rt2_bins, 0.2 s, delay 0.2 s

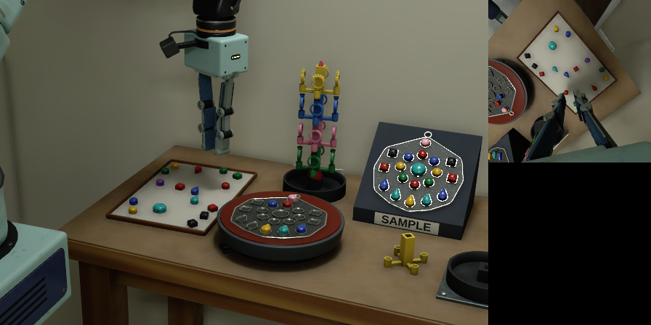R 630 -67 91, -1 0 -100, 48 88 -1, 21. Base. Camera -563 -524 575, 88 30 -38, 33 -94 2

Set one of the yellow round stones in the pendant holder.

0 142 155 114 128 128 119 216 128 128 128
